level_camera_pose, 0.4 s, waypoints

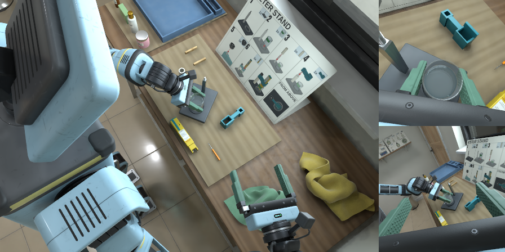R 172 628 126, -20 14 97, 96 21 17, 110. L 54 896 451, 70 70 -12, -16 -1 -99, 51. Base. Camera 965, 1 93 37, 100 -1 0
R543657282480514597596521517110 L514724363570570488484499401051 B500500500

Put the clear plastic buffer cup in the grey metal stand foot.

L514727363570570489484500401046
